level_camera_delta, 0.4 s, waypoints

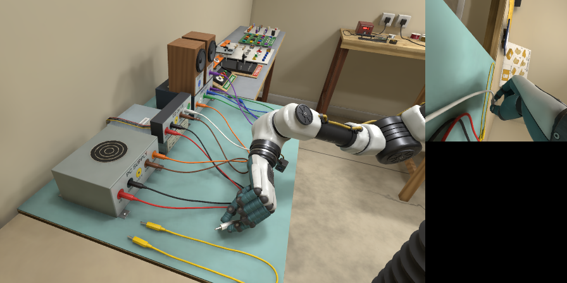R 62 427 321, -73 56 -39, 42 -7 -90, 0, tips 13 37 125, 16 58 126, 7 45 64, -10 42 57, -22 41 51. Base. Camera 464, 4 59 81, 100 -6 0

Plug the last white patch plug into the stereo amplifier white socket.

R553478529500500500500t503516495i502485495m500500499r500501499l501499500 B500500500
